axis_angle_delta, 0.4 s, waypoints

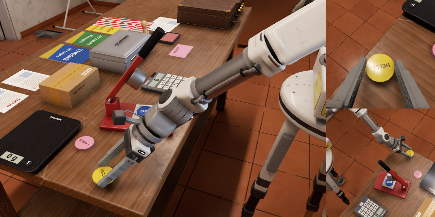R 524 452 37, 60 37 -71, 53 -85 0, 51. Camera 219 830 564, 30 -75 -59, -93 -38 0

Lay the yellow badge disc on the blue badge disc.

position: -3.3 -15.2 4.6; rotation: -0.01 -0.04 -1.00 5.9; gripper: 4.1
